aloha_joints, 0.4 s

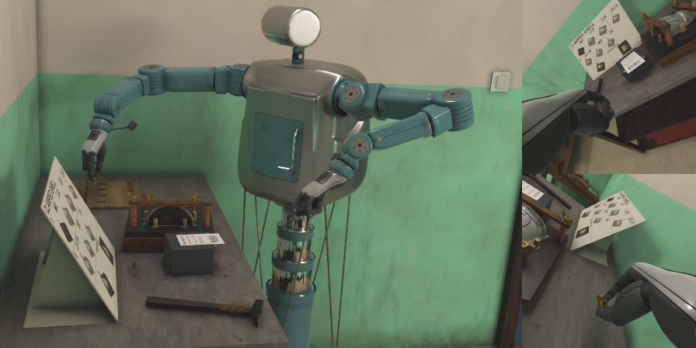R joints 90 58 -97 86 84 -42 5, 577 -317 987, 0 0 -100, 91 43 0, 4, tips 16 33 124, 16 59 125, 7 45 63. L joints 33 97 -49 131 61 -37 33, 379 359 988, 0 0 -100, -95 30 0, 0, tips 33 -78 95, 29 -110 121, 5 -40 64. Torso joints 357. Base. Camera 1661 1331 1535, -72 -65 -26, -68 73 6
[0.585, 1.699, -0.856, 2.285, 1.064, -0.641, 0.576, 0.00, 0.033, -0.078, 0.095, 0.029, -0.110, 0.121, 0.005, -0.040, 0.064, 1.570, 1.011, -1.685, 1.507, 1.471, -0.733, 0.095, 0.04, 0.016, 0.033, 0.124, 0.016, 0.059, 0.125, 0.007, 0.045, 0.063, 0.357, 0.000, 0.000, 0.000]

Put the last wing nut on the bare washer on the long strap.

[0.585, 1.700, -0.856, 2.286, 1.064, -0.641, 0.576, 0.00, 0.033, -0.078, 0.095, 0.029, -0.110, 0.121, 0.005, -0.040, 0.064, 1.592, 0.946, -1.682, 1.750, 1.257, -0.802, 0.408, 0.00, 0.018, 0.044, 0.121, 0.017, 0.049, 0.122, 0.007, 0.045, 0.062, 0.357, 0.000, 0.000, 0.000]
